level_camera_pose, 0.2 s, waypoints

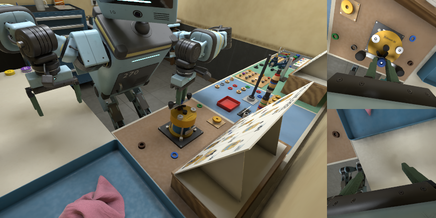R -319 367 475, 0 100 0, -75 0 -66, 110. L 97 414 611, 0 100 0, -59 0 -81, 24. Base. Camera 577, 4 61 79, 100 -6 0
R420592369500600500425500434110 L524604403500600500441500419024 B500500500

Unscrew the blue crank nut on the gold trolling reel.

L524604403500600500526500403014 B499500500
